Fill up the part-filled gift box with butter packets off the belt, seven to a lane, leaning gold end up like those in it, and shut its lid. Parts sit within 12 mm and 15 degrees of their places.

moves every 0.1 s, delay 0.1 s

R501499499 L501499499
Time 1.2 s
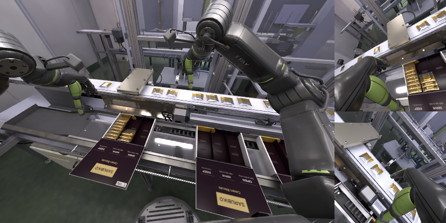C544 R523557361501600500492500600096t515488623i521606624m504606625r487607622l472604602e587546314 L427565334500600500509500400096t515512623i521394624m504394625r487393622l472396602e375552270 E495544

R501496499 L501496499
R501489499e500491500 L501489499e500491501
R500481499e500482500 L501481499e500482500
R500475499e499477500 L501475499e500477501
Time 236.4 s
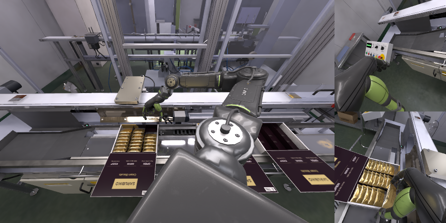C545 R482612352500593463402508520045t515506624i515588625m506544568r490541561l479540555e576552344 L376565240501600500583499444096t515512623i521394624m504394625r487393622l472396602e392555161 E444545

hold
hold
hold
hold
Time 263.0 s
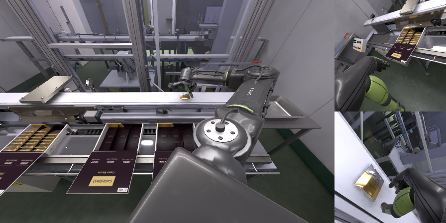C545 R544614411542591500500500600026t515518624i515575626m506543574r490540566l478539560e580549340 L376565240500600500583500444096t515512623i521394624m504394625r487393622l472396602e391555161 E444545

hold
R500498499
hold
R500498499
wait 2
R499490501504501494500t500489500i500512500
R497482503507502488500t500487500i500513500
R495473504510503481500
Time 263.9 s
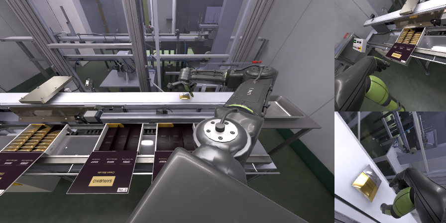C545 R544611412548588503501496600034t515513624i515581626m506543574r490540566l478539560e579550340 L375565240500600500583500444096t515512623i521394624m504394625r487393622l472396602e391555161 E444545

R494467507513503476500
R496465515510503474500t500499500
R501466524504503475500
R508473534493502480500
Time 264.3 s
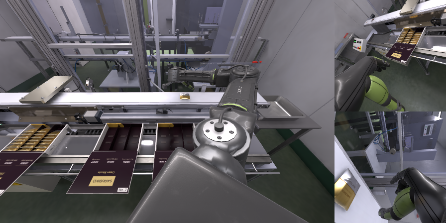C545 R543597418575566511501482598045t515505624i515588626m506543574r490540566l478539560e571552347 L376565240500600500583500444096t515512623i521394624m504394625r487393622l472396602e391555161 E444545

R513481540485501486500
R513487535485500492500
R510491525488499495500e480499510
R505494512494499497500
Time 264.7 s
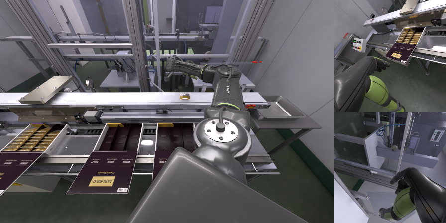C545 R549589433586552498501501600045t515506624i515588626m506543574r490540566l478539560e559555353 L376565240500600500583500444096t515512623i521394624m504394625r487393622l472396602e391555161 E444545

R502497503
R501499499
hold
R501499499
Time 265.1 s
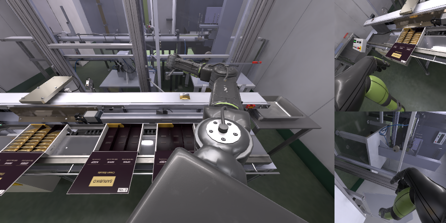C545 R550589435587550497501505600045t515506624i515588626m506543574r490540566l478539560e556555355 L376565240500600500583500444096t515512623i521394624m504394625r487393622l472396602e391555161 E444545

R507499499
R514499499
R518498498
R518498498
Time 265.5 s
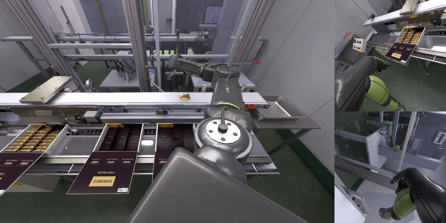C545 R554589435587550497500504600045t515506624i515588626m506543574r490540566l478539560e558555354 L376565240500600500583500444096t515512623i521394624m504394625r487393622l472396602e391555161 E444545

R517498499
R516498499
R510499499
hold
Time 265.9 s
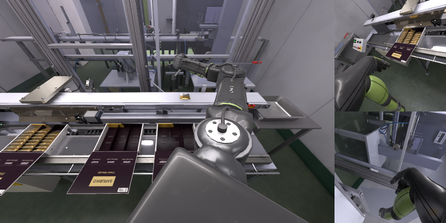C545 R559589435587550498499504600045t515506624i515588626m506543574r490540565l478539559e562554352 L376565240500600500583500444096t515512623i521394624m504394625r487393622l472396602e392555161 E444545

Rt500510500i500490500
Rt500504500i500497500
Rt500508500i501493500m500500497r500501499l501501498
Rt500512499i501489499r501500497
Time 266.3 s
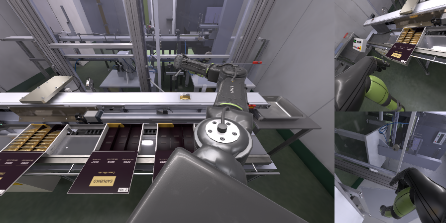C545 R560589435587550499499504600036t515511624i515582626m506543574r490540565l478539559e563554352 L376565240500600500583500444096t515512623i521394624m504394625r487393622l472396602e392555161 E444545

Rm500500497l501501497
Rt501512499i501489499m500500497r500500497
R508498495501501501500t500508499i500493499m500500497r500500497l500500498
R508498489503501501500t500508499i500492499m500500497l500500498
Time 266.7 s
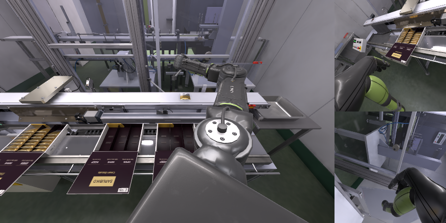C545 R560589435587549499499504600016t516525623i516569625m507543570r490540562l479540556e563554352 L376565240500600500583500444096t515512623i521394624m504394625r487393622l472396602e392555161 E444545

R508498483506502502500t500508499i500493499m500500497r500501497l500500498
R508499479508502504500t501507499i501493499m500500497l500501498
R508502476509502506500t500494502i499505502m500500503r500500503l500499506
R508505475509502507500i499506502l500499508
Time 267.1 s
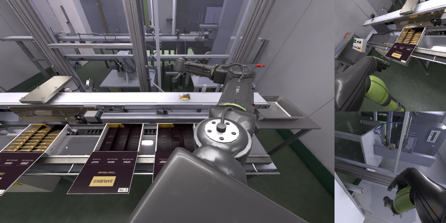C545 R560588429586551504498495600005t516534622i516564624m507543566r490541559l479540553e569553348 L376565240500600500583500444096t515512623i521394624m504394625r487393622l472396602e392555161 E444545

R509508475510501507500i499506501r500499505l500500508
R510511476510501507500m500500502r500500505l500501505
R511514477510501508500t499490500i500507499m500500502r500500506
R513518480509501508500t500491500i501505499m500500502l499501503
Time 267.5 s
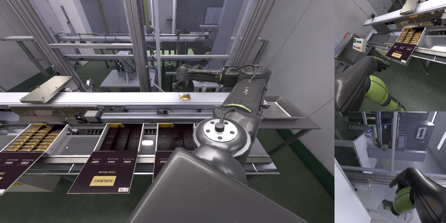C545 R559591420582555515497478598021t515525625i514578626m507543571r490540566l480538560e577550343 L376566240501600500583499444096t515512623i521394624m504394625r487393622l472396602e393555161 E444545

R514521483509501508500m500500503e513499489
R515522487508501509500i502498500r500500499
R515522490507501509500i502494500r500500498l499501501
R516521493505501508500i502491500r500500498
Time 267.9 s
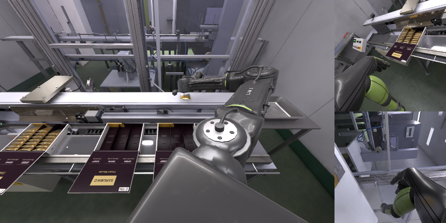C545 R559598413578557525497463593034t515516625i513587625m507543574r490540569l480538561e582550340 L376566240501600500583499444096t515512623i521394624m504394625r487393622l472396602e393555162 E444545

R517521495504500508500i503488500r500500498
R514516497504500507500i502491500l499501500
R503508497504499505500i500498500l500500499
R500504497503499503500t496502499i499501500
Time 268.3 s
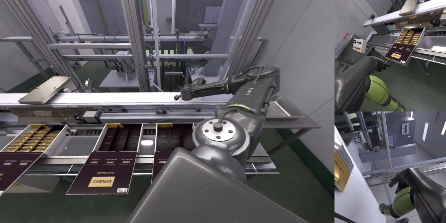C545 R561606410574561530500456590030t518514625i516576625m507543574r490540567l478540561e581549338 L376565240500600500583500444096t515512623i521394624m504394625r487393622l472396602e391555161 E444545

R500503497502499502500i499502500l501500499
R500502498501499502500t495502499
R500501498501499501500l500500499
R500500498t496501500
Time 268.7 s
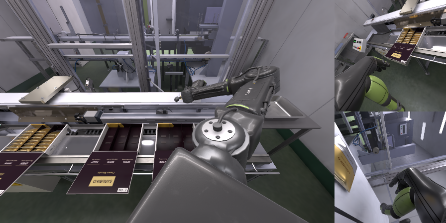C545 R561608410572561533500453588029t516516624i515577625m507543574r490540566l479540560e581549338 L375565240500600500583499444096t515512623i521394624m504394625r487393622l472396602e391555161 E444545

R500500498501500501500t496501500
R500500498
Rt497500500
R500499499500499500500
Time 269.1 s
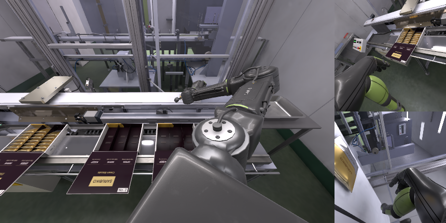C545 R561609410572561533501451587029t514517624i515577625m507543574r490540566l478539560e581549339 L375565240500600500583500444096t515512623i521394624m504394625r487393622l472396602e391555161 E444545

R500500499501499501500
R500500498
hold
R500499498t498500500
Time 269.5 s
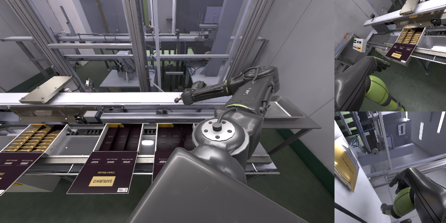C545 R561609410571561535500451587029t514516624i515577625m507543574r490540566l478539560e581549339 L375565240500600500583500444096t515512623i521394624m504394625r487393622l472396602e391555161 E444545

R500500498501500500500
hold
R499499499t498497500i500503500
R496499499t498497500
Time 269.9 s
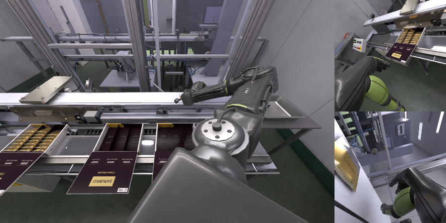C545 R561610410571561535501450586030t514516624i515578625m507543574r490540566l478539560e580549339 L375565240500600500583500444096t515512623i521394624m504394625r487393622l472396602e391555161 E444545

R492498498t499497500
R490497498t499498500
R487498499t500499500
R485499499t501500500
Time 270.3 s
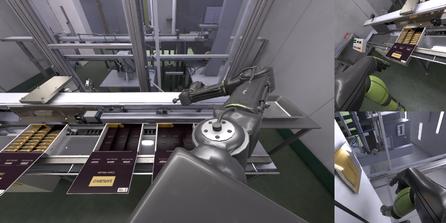C545 R557610410571561535501450586034t513512624i515580625m507543574r490540566l478539560e579550341 L375565240500600500583500444096t515512623i521394624m504394625r487393622l472396602e391555161 E444545

R483499499t502501500
R481499499
R485499499t501501500
R492499499
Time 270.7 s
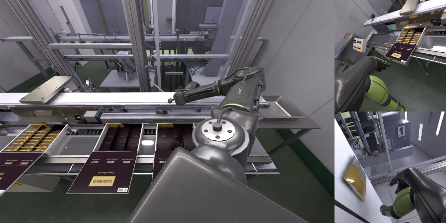C545 R550610410571561535500450587034t515513624i515580625m507543574r490540566l478539560e575552344 L376565240500600500583500444096t515512623i521394624m504394625r487393622l472396602e391555161 E444545

hold
hold
hold
R498498499496493502500t500503500i500497500
R496497499491485503500t500507500i500493500m500500499r500500498l501500498
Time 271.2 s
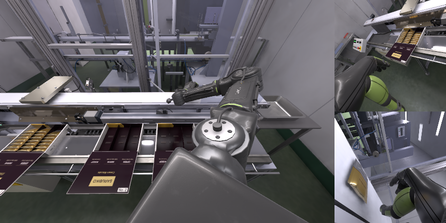C545 R549610410571561535500450587034t515513624i515580625m507543574r490540566l478539560e574553345 L376565240500600500583500444096t515512623i521394624m504394625r487393622l472396602e391555161 E444545

R496496499485476504500t500502500i500498500m500501500r500500499l501500500
R494497499481470505500t500506499i500494499m500500499r500500499l500500499e535484465
R493497498479468505500t500498500i500502500m500500501r500500501l500500501e533485463
R492497499480467505500t500498500
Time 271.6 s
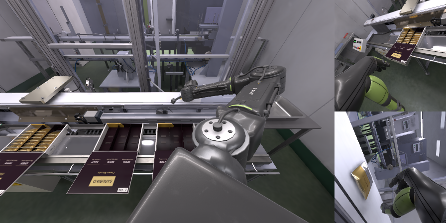C545 R546610411555573541474468591027t515518624i515575625m507544573r490540565l479539559e585547335 L376565240500600500583500444096t515512623i521394624m504394625r487393622l472396602e391555161 E444545

R493497500482471506500
R494497501485475505500
R494498501487478504500
R495498500489483504500
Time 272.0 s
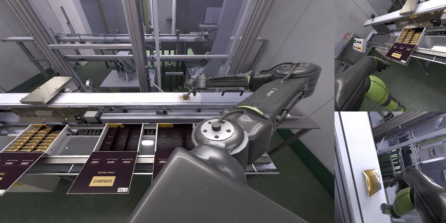C545 R542610411532587538438488578029t515516624i515577625m507543574r490540566l479539560e591540326 L376566240500600500583500444096t515512623i521394624m504394625r487393622l472396602e391556161 E444545

R496498500492489503500
R498498500494491502500
R498499500495491502500
R499498501495492502500
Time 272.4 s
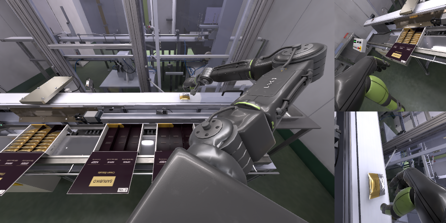C545 R540610411522592532425494566029t515516624i515577625m507543574r490540566l479539560e586529328 L376566240500600500583500444096t515512623i521394624m504394625r487393622l472396602e391555161 E444545

R498498501495492502500
R497498500494491502500
R495499500491487502500
R494498501487479502500
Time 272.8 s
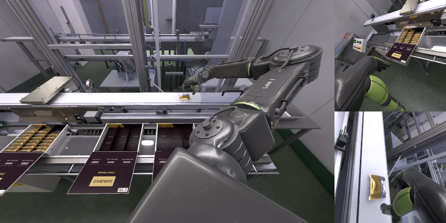C545 R539610412515595528418497557029t515516624i515577625m507543574r490540566l479539560e587533329 L376566240500600500583500444096t515512623i521394624m504394625r487393622l472396602e391555161 E444545

R491499504485473503500
R490504511489471503500
R491511518495471503500
R494514522503478501500
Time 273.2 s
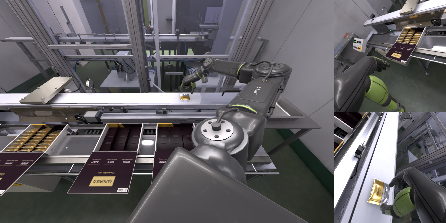C545 R535611414503599512403500522029t515516624i515577625m507543574r490540566l479539560e581547338 L375565240500600500583500444096t515512623i521394624m504394625r487393622l472396602e391555161 E444545

R498515521510487500500
R501509513509495499500
R502502504
hold
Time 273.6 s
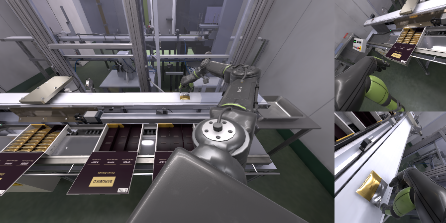C545 R534617422498598520400499500029t515516624i515577625m507543574r490540566l479539560e572552346 L375566240500600500583500444096t515512623i521394624m504394625r487393622l472396602e391555160 E444545

R501499499501500500500
hold
hold
R499500503500502500500
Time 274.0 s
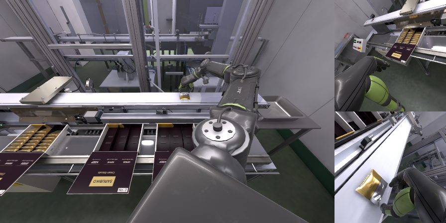C545 R534617423499598521400499500029t515516624i515577625m507543574r490540566l479539560e572552346 L375566240500600500583500444096t515512623i521394624m504394625r487393622l472396602e391555161 E444545

R498502507500504500500
R498504505500503500500
R499505501
R500504498500501500500
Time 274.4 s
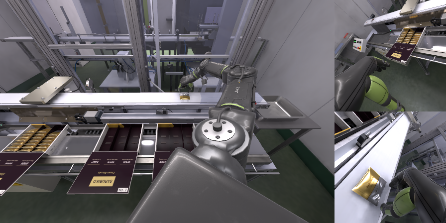C545 R534618425500598521400499503029t515516624i515577625m507543574r490540566l479539560e570553347 L375566240500600500583500444096t515512623i521394624m504394625r487393622l472396602e391555161 E444545

R500502496
R500500493
R500500490500499500500
R500500485
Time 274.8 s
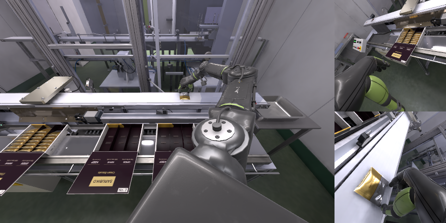C545 R533620425500598521400499504029t514516624i515577625m507543574r490540566l479539560e571553347 L375566240500600500583500444096t515512623i521394624m504394625r487393622l472396602e391555161 E444545

R500500480500499500500t502500500
R500500477500499500500t503500500
R500500477500498500500
R500499477t503500500
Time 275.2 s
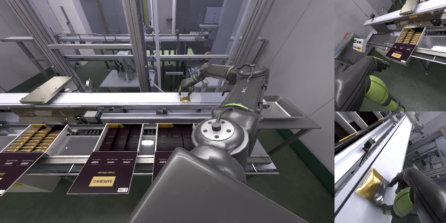C545 R533620417500598521400499503030t513516624i515577625m507543574r490540566l479539560e577550342 L375566240500600500583500444096t515512623i521394624m504394625r487393622l472396602e391555161 E444545

R499499479499499500500t503500501
R499500484
R500500490
R500502495t503501500
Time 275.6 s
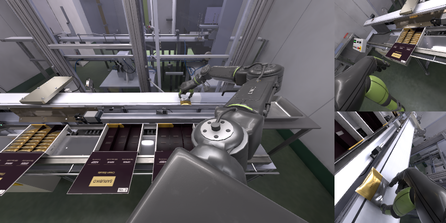C545 R533620409500598521400499501030t514515625i515577625m507543574r490540566l479539560e582547338 L376566240500600500583500444096t515512623i521394624m504394625r487393622l472396602e391555161 E444545

R500503498
R500504499
Rt504501500
hold
Rt505501500
